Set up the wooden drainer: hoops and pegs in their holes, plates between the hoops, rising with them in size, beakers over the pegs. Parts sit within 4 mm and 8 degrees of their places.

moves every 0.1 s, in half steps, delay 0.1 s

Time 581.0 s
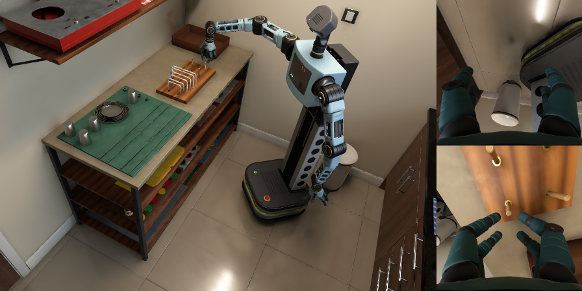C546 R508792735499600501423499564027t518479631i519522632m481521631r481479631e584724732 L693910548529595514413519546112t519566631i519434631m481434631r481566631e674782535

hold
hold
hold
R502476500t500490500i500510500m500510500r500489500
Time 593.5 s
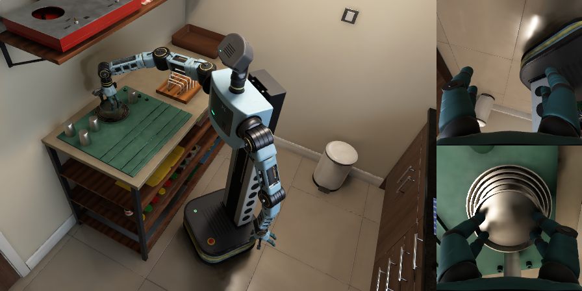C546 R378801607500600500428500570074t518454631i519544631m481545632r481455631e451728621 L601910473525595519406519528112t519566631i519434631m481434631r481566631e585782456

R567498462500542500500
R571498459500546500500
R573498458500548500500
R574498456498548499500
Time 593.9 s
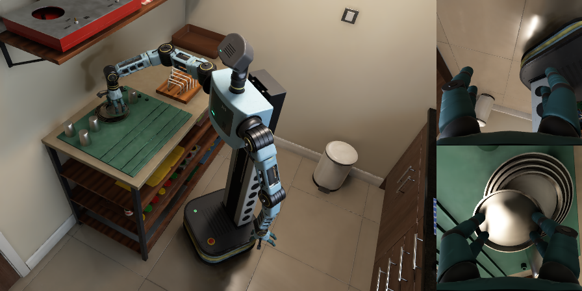C546 R388801601500600501446499584074t518454631i519544631m481545632r481455631e456726629 L601910473525595519406519528112t519566631i519434631m481434631r481566631e585782456

R576498457498548499500
R576496457498548499500
R575496459498548499500
R573498458499548497500
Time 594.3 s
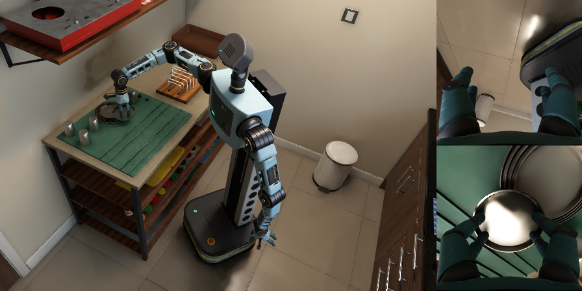C546 R401800593499600500474500596074t518454631i519544631m481545632r481455631e462725634 L601910473525595519406519528112t519566631i519434631m481434631r481566631e585782456

R573498458501546498500
R574498456501546498500
R574498456500546500500
R574498456498548499500
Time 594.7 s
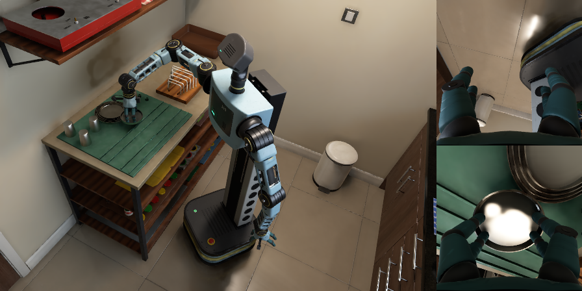C546 R413801586500600501500499600074t518454631i519544631m481545632r481455631e465725637 L601910473525595519406519528112t519566631i519434631m481434631r481566631e585782456

R573498458498548499500
R573498458498548499500
R572500457498548499500
R572500457501546498500
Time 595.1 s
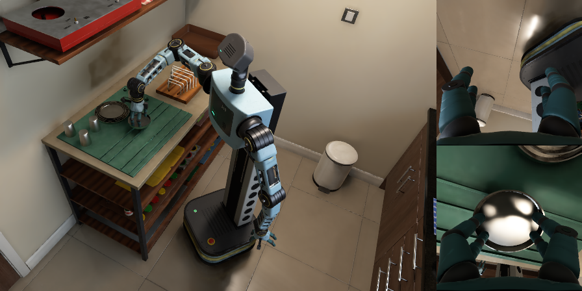C546 R425801578500600500528500596074t518454631i519544631m481545632r481455631e467724638 L601910473525595519406519528112t519566631i519434631m481434631r481566631e585782456

R568504460501544498500
R553520469501534498500
R537536481498524499500
R520546489
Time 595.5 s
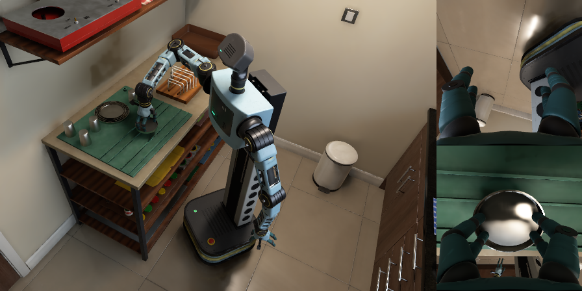C546 R433804573500600500545500589074t518454631i519544631m481545632r481455631e466725638 L601910473525595519406519528112t519566631i519434631m481434631r481566631e585782456

R509546495
R503536499
R502526501
hold
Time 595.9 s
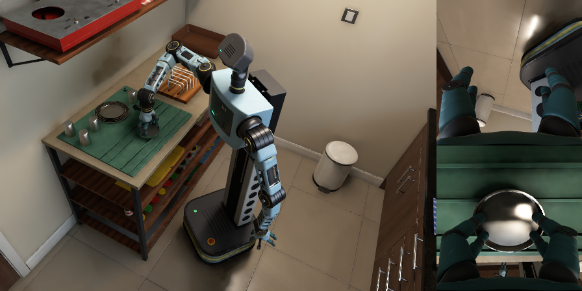C546 R433811573500600500546500589074t518454631i519544631m481545632r481455631e465727637 L601910473525595519406519528112t519566631i519434631m481434631r481566631e585782456

hold
hold
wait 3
Rt501512501i500488500m500489500r500511500
hold
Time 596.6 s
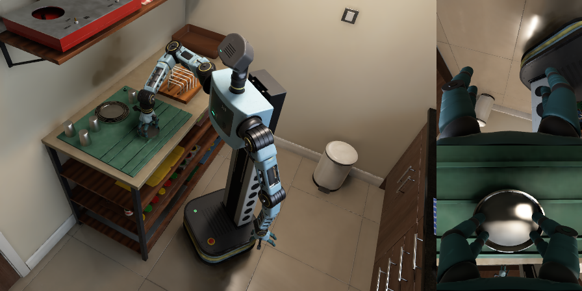C546 R433811573500600500546500589074t518454631i519544631m481545632r481455631e465727637 L601910473525595519406519528112t519566631i519434631m481434631r481566631e585782456

Rt500512500r500511500
Rt500511499i500488499m500489499r500511499
Rt500512500i500488500m500488500r500512500
Rt500512500i500488500m500488500r500512500
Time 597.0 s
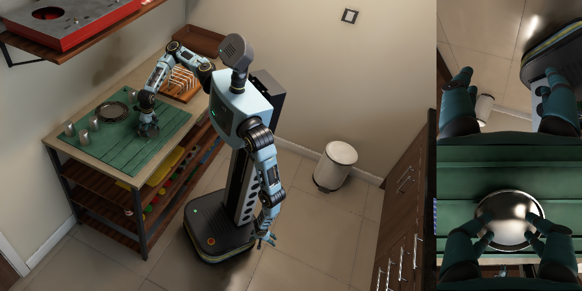C546 R433811573500600500546500589045t519469631i519530631m481532631r481468631e465727637 L601910473525595519406519528112t519566631i519434631m481434631r481566631e585782456

Rt500512500i500488500m500488500r500512500
Rt500511500i500489500m500488500r500513500
Rt500506500i500495500m500494500r500506500
Rt500504500i500496500m500494500r500506500
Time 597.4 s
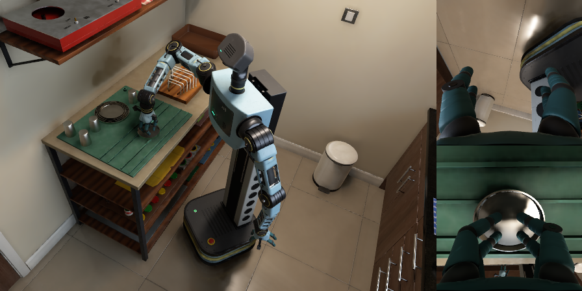C546 R433811573500600500546500589015t519485631i519516631m481517632r481483631e465727637 L601910473525595519406519528112t519566631i519434631m481434631r481566631e585782456

Rt500505498i500492497m500492497r500507497
Rt500512495i500482492m500481492r500518492
Rt500499500i500500501m500499500r500501500
Rt500496502i500505503m500505503
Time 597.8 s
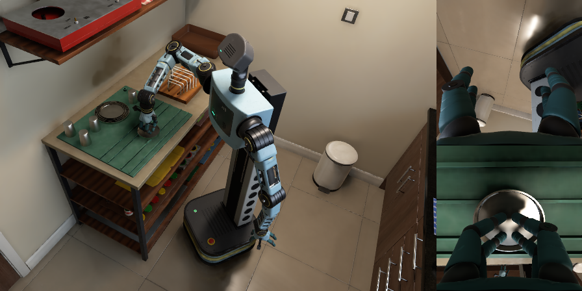C546 R433811573500600500546500589000t519492629i519506628m481506628r481493628e465727637 L601910473525595519406519528112t519566631i519434631m481434631r481566631e585782456

R501494498m500507503r500494503
R501482498i500504501
R500470496503500499500
R496462489508500497500
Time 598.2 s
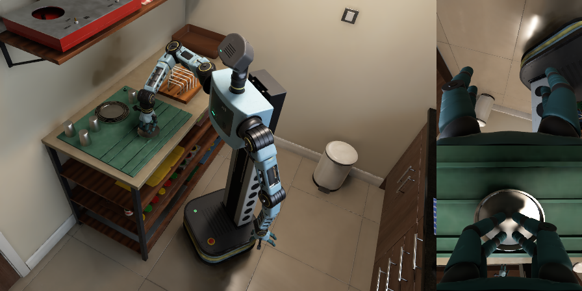C546 R433809573500600500546500589010t519487631i519513631m481513631r481487631e465726637 L601910473525595519406519528112t519566631i519434631m481434631r481566631e585782456

R487464475517500492500e457500463
R479472458528500486500
R472480444534500482500
R469484438539502482500
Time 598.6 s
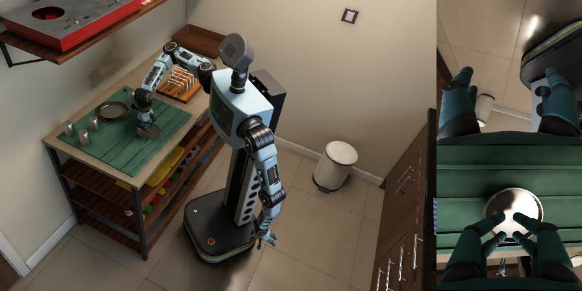C546 R431804569506599510546489588011t519487631i519514631m481513631r481487631e456727628 L601910473525595519406519528112t519566631i519434631m481434631r481566631e585782456

R473490442533500484500
R484496458525500489500
R494502475516500494500
R498502490507500499500
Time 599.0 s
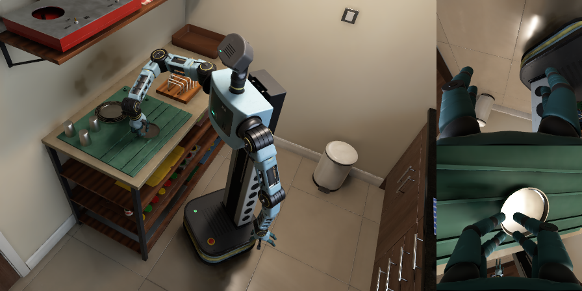C546 R427803560515595528544468584011t519487631i519514631m481513631r481487631e446729613 L601910473525595519406519528112t519566631i519434631m481434631r481566631e585782456

hold
hold
hold
hold
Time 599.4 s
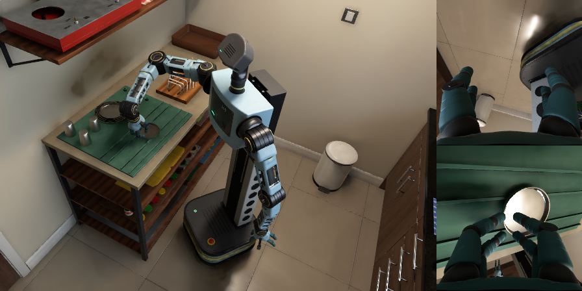C546 R426803560515595529544467584011t519487631i519514631m481513631r481487631e445730612 L601910473525595519406519528112t519566631i519434631m481434631r481566631e585782456

hold
R501500503
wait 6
R504518502
R503536503
R503544503
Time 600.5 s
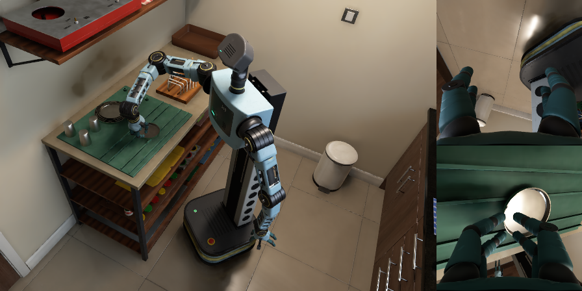C546 R426806560515594529544467584011t519487631i519514631m481513631r481487631e446731612 L601910473525595519406519528112t519566631i519434631m481434631r481566631e585782456

R503542503
R504532502
R502524501
R502512501
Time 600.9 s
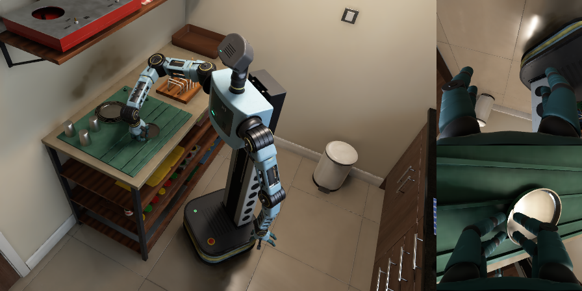C546 R427812560515594529544467584011t519487631i519514631m481513631r481487631e445733611 L601910473525595519406519528112t519566631i519434631m481434631r481566631e585782456

hold
hold
hold
R502500501t500505500i500495500m500495500r500504500
hold
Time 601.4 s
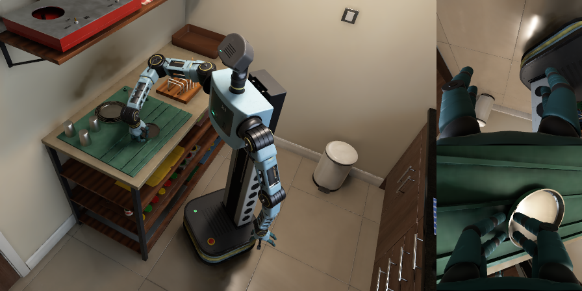C546 R427813560515594529544467584009t519488631i519513631m481513631r481488631e445733611 L601910473525595519406519528112t519566631i519434631m481434631r481566631e585782456

Rt500505500i500495500m500494500r500505500
Rt500505500i500495500m500493499r500505500
Rt500500499i500494500m500492499r500499500
Rt500504498i500495498m500493497r500504498
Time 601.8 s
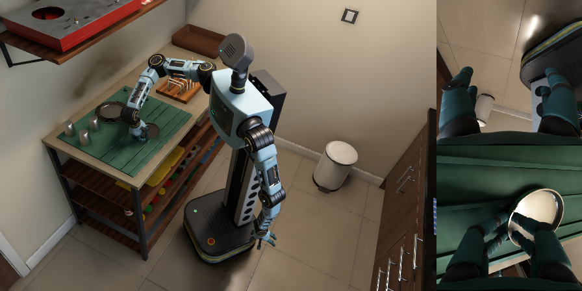C546 R427812560515594529544467584002t519492632i519510632m481510632r481491632e445733610 L601910473525595519406519528112t519566631i519434631m481434631r481566631e585782456

Rt500509496i500487493m500487494r500513494
Rt500514493i500479488m500480489r500521489
Rt500515492i500478487m500479488r500522488
Rt500514493
Ri500479488r500520489
hold
Rm500480489
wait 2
R502500501496500500500
R501498503492500503500
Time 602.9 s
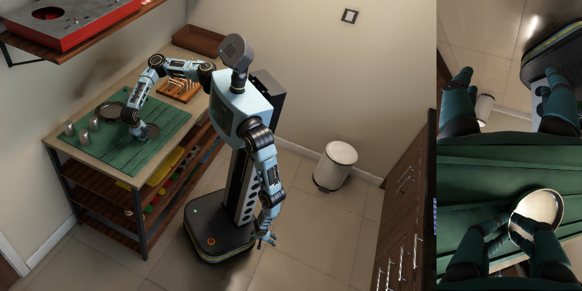C546 R427812560515595529544467584000t519494630i519508631m481508631r481493630e445733611 L601910473525595519406519528112t519566631i519434631m481434631r481566631e585782456

R501492503487500505500
R501486503483500508500
R501480503480500511500
R503476503475500513500
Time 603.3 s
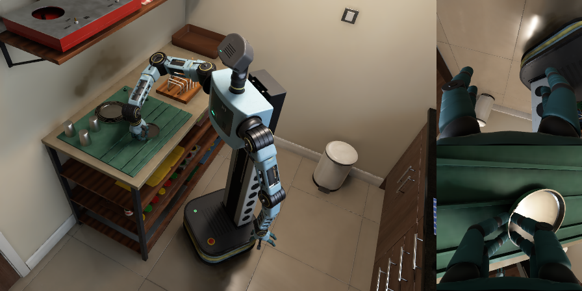C546 R426810560510598520545478586000t519494630i519508631m481508631r481493630e448732616 L601910473525595519406519528112t519566631i519434631m481434631r481566631e585782456

R503470503469500515500
R503464503464500517500
R503460503459500519500
R505460504455500522500
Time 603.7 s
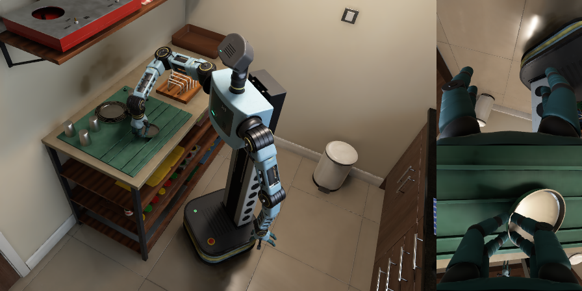C546 R426804560500600499546501589000t519494630i519508631m481508631r481493630e454729626 L601910473525595519406519528112t519566631i519434631m481434631r481566631e585782456

R504460506455500522500t499512494i500478487
R505462504455500522500
R503464503454500523500
R503466503454500523500
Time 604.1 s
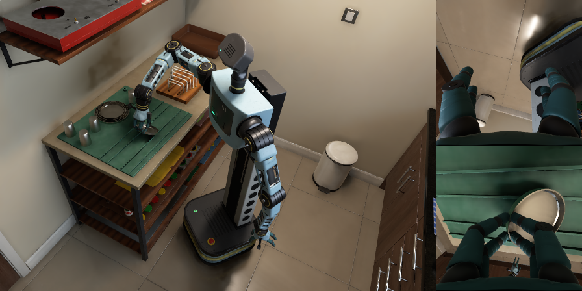C546 R427799561488597477545525586000t519494630i519508631m481508631r481493630e467725638 L601910473525595519406519528112t519566631i519434631m481434631r481566631e585782456

R503468503454500523500
R505472504455500522500
R505476504455500522500
R503476503455500522500e569488531
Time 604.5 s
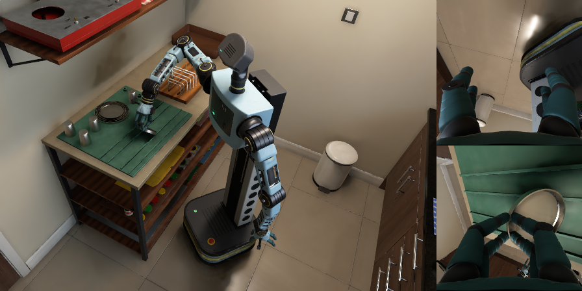C546 R427794561475584451539555574000t519494630i519508631m481508631r481493630e479721646 L601910473525595519406519528112t519566631i519434631m481434631r481566631e585782456

R503474503457500522500
R501472503457500522500
R502466501457500522500
R501454503461500520500
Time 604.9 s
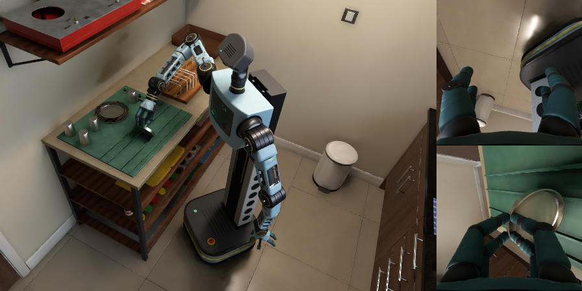C546 R427789561467568435531573561000t519494630i519508631m481508631r481493630e490719649 L601910473525595519406519528112t519566631i519434631m481434631r481566631e585782456

R498428504471502516500
R499404502483500510500
R500400500491500505500
R501414498
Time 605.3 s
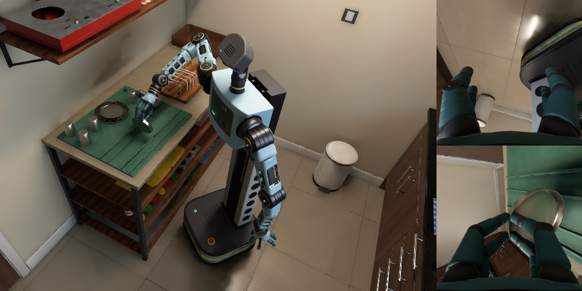C546 R427775561462557427526582550000t519494630i519508631m481508631r481493630e499718651 L601910473525595519406519528112t519566631i519434631m481434631r481566631e585782456

R502444496
R501472498
hold
hold
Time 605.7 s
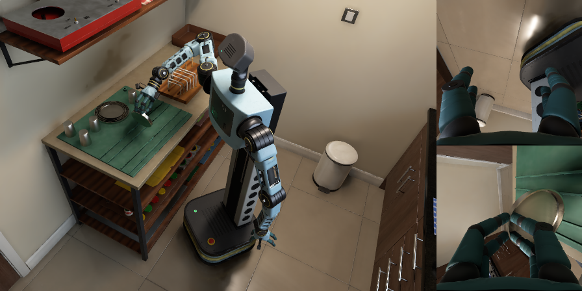C546 R427768561462556427526583550000t519494630i519508631m481508631r481493630e502718651 L601910473525595519406519528112t519566631i519434631m481434631r481566631e585782456

Ri500477486m500481490r500520488
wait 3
R499500497
hold
hold
